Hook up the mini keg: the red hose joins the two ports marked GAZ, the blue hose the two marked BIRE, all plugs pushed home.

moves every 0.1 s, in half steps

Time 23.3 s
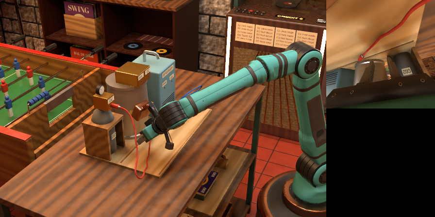C530 R474739609449574544434500425035

R516496529504550502500
R515496528504550501500
R516498528506552502500
R515496527506552502500
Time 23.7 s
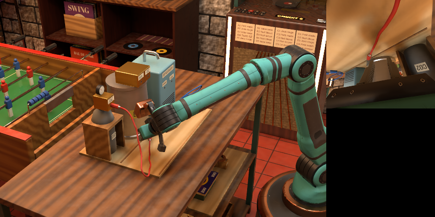C530 R476739614465572560414500449035

R516498528506550501500
R516496526506548501500
R516498524506544502500
R513496519504538501500
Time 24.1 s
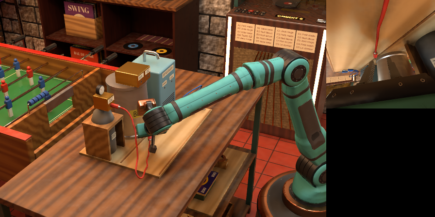C530 R478739618482570569403501474035

R511496513502528501500
R508496510502518500500
R505498505502510500500
hold
